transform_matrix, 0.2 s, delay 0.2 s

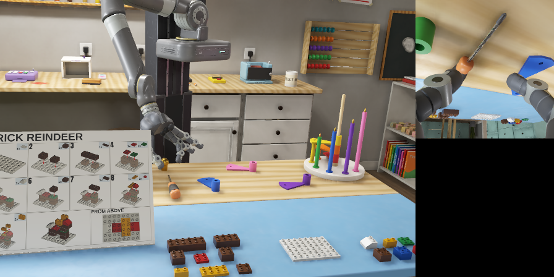R 403 -377 800, 55 4 -84, 5 100 7, 52, tips 0 -38 175, 30 125 157, 0 37 178, -30 124 157. Base. Camera 1512 -1260 1311, -69 66 -29, 68 73 5
matrix: -0.835 0.046 0.548 0.403 0.079 0.996 0.036 -0.377 -0.544 0.073 -0.836 0.800; gripper: 0.052; thumb: 0.000 -0.038 0.175; index: 0.030 0.125 0.157; middle: 0.000 0.037 0.178; ring: -0.030 0.124 0.157
base: 0.000 0.000 0.000

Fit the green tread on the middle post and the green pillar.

matrix: -0.838 0.010 0.545 0.365 0.049 0.997 0.058 -0.447 -0.543 0.075 -0.836 0.788; thumb: 0.000 -0.039 0.175; index: 0.030 0.124 0.157; ring: -0.030 0.124 0.158
